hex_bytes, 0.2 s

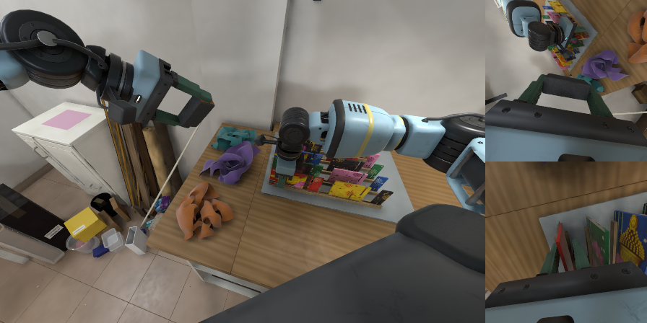R 125 465 353, 1 100 0, 26 0 97, 26. L -101 202 335, 69 61 38, -67 74 3, 74. Base. Camera 507, 0 73 68, 100 0 0

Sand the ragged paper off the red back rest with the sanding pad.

8008007FC800800800FFF8008008008008008006AA800800800
